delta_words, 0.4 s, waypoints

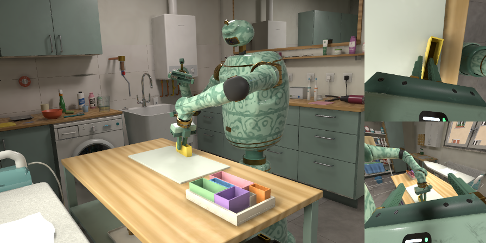R -10 74 1534, -2 7 -100, -95 -30 0, 110. L -23 378 1332, -14 94 31, 90 0 43, 15. Base. Camera 425, -1 19 98, 100 5 0

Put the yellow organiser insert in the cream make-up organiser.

R right 0 L right 0 close 12 B500500500
